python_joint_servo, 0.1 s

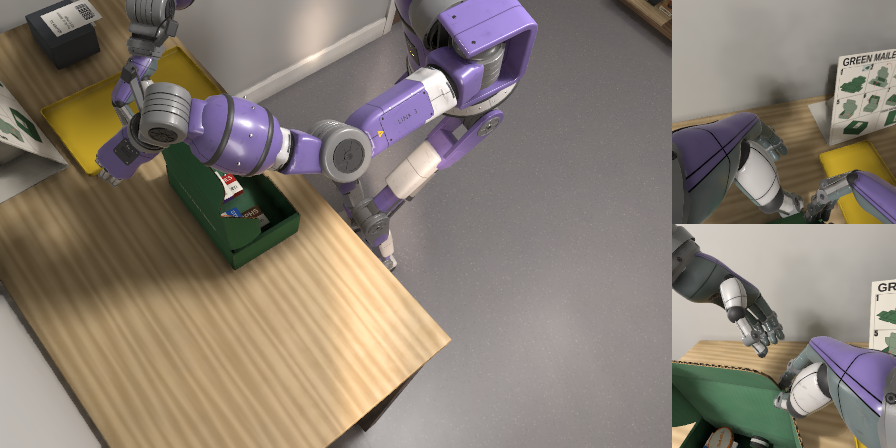R joints 107 31 -75 83 83 -50 55, 618 22 218, -20 62 -76, 98 17 -12, 0, tips 15 41 124, 21 53 125, 3 54 126, -12 48 122. L joints 104 14 -38 55 57 -90 54, 677 67 258, -24 -57 -79, -89 -19 42, 56, tips 15 -12 125, 21 -82 126, 4 -82 126, -13 -83 122. Torso joints 406. Base. Camera 758 765 1201, -32 -39 -87, -88 45 13
right.servo_j([1.860, 0.537, -1.315, 1.441, 1.449, -0.874, 0.961])
right.gripper.move(0.000)
right.move_thumb(0.015, 0.041, 0.124)
right.move_index(0.021, 0.053, 0.125)
right.move_middle(0.003, 0.054, 0.126)
right.move_ring(-0.012, 0.048, 0.122)
left.servo_j([1.808, 0.251, -0.659, 0.962, 0.987, -1.576, 0.935])
left.gripper.move(0.056)
left.move_thumb(0.015, -0.012, 0.125)
left.move_index(0.021, -0.082, 0.126)
left.move_middle(0.004, -0.082, 0.126)
left.move_ring(-0.013, -0.083, 0.122)
torso.move(0.406)
base.move(0.000, 0.000, 0.000)

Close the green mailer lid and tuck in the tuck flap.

right.servo_j([1.860, 0.530, -1.312, 1.423, 1.464, -0.882, 0.948])
right.move_thumb(0.018, 0.068, 0.111)
right.move_index(0.020, 0.038, 0.118)
right.move_middle(0.004, 0.043, 0.121)
left.servo_j([1.809, 0.250, -0.659, 0.961, 0.987, -1.576, 0.935])
left.gripper.move(0.055)
left.move_thumb(0.015, -0.011, 0.125)
left.move_index(0.021, -0.083, 0.126)
left.move_middle(0.004, -0.083, 0.126)
